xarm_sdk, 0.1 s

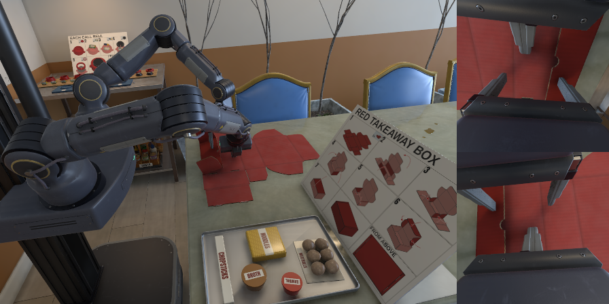R 539 103 18, 0 56 -83, 100 1 1, 0. L 519 168 32, 0 -1 -100, -100 -1 0, 109. Base. Camera 421 -770 571, 9 85 -52, 99 -14 -5
right.set_servo_cartesian([538.6, 102.6, 18.3, 179.3, -33.9, 90.7])
right.set_gripper_position(0)
left.set_servo_cartesian([518.8, 167.6, 31.9, 180.0, -0.4, -89.3])
left.set_gripper_position(843)
base.move(0.0, 0.0, 0.0)

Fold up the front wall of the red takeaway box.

right.set_servo_cartesian([536.5, 102.0, 11.3, 180.0, -33.2, 90.6])
left.set_servo_cartesian([511.7, 168.1, 45.9, 182.3, -0.3, -89.0])
left.set_gripper_position(850)
base.move(-0.1, 0.1, 0.0)
